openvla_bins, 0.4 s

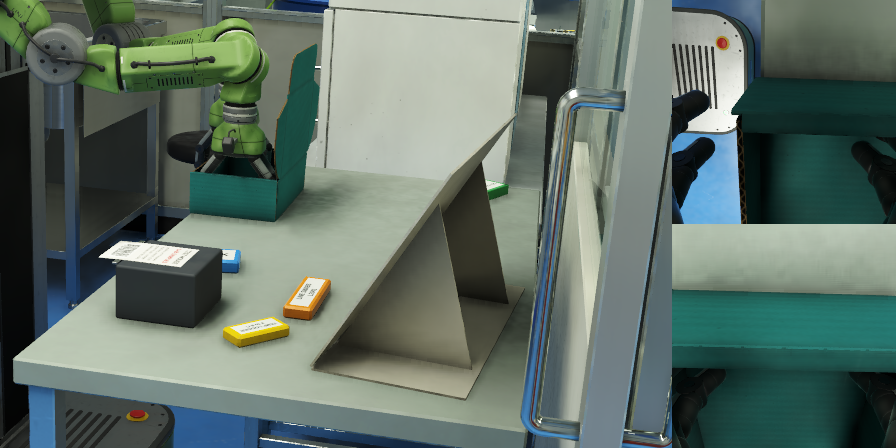R -177 -38 1932, -6 95 29, -99 -9 10, 89, tips 19 -53 147, 18 52 147, -18 56 147, -18 -52 147. L -198 -101 2100, -4 93 37, 98 10 -14, 99, tips 17 57 147, 18 -58 146, -18 -59 146, -18 59 146. Base. Camera 1342, 6 -96 -29

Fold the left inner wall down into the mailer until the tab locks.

128 128 128 128 128 128 186 128 128 128 128 130 127 128 125 128 128 127 127 128 134 130 128 128 128 196 130 128 128 128 128 128 128 128 128 128 128 128 128 128 128
